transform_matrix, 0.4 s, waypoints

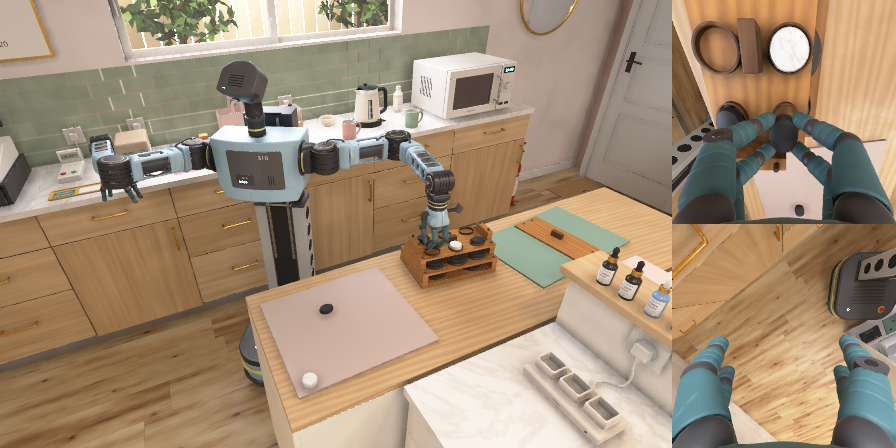R 78 -591 182, 0 0 -100, 0 100 0, 112, tips 19 -66 131, 19 66 131, -19 66 131, -19 -66 131. L 203 608 145, 0 0 -100, 90 43 0, 16, tips 19 16 130, 19 -16 130, -19 -16 130, -19 16 130. Base. Camera 1306 502 916, -83 -16 -54, -17 99 -4
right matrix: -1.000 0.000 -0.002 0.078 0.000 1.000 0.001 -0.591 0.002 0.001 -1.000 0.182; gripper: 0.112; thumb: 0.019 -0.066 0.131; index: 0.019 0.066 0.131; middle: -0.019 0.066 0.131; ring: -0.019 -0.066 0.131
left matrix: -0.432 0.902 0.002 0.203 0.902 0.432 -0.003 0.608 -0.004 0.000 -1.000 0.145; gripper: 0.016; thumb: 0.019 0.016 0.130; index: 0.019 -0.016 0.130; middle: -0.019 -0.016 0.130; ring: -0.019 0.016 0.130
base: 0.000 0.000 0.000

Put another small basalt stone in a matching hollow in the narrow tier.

right matrix: -1.000 -0.001 -0.001 0.079 -0.001 1.000 0.002 -0.592 0.001 0.002 -1.000 0.181
left matrix: -0.432 0.902 0.002 0.205 0.902 0.432 -0.003 0.608 -0.004 0.001 -1.000 0.133; gripper: 0.001; thumb: 0.019 0.004 0.125; index: 0.019 0.003 0.121; middle: -0.019 0.003 0.121; ring: -0.019 -0.004 0.121
